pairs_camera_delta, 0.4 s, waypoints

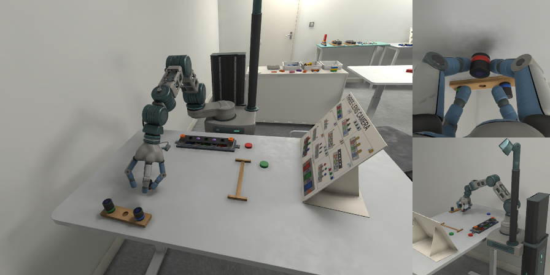R -228 174 738, -18 98 12, 28 16 -95, 53, tips 0 -33 158, 29 0 158, 0 39 158, -39 0 158. Base. Camera 568, -7 -85 -52

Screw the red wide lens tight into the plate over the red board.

position x=+2 y=+14 z=+9 grip=-15 thumb thumb_x=+0 thumb_y=+6 thumb_z=-2 index index_x=-8 index_y=+0 index_z=-3 middle middle_x=+0 middle_y=+0 middle_z=+0 ring ring_x=-1 ring_y=+0 ring_z=-1
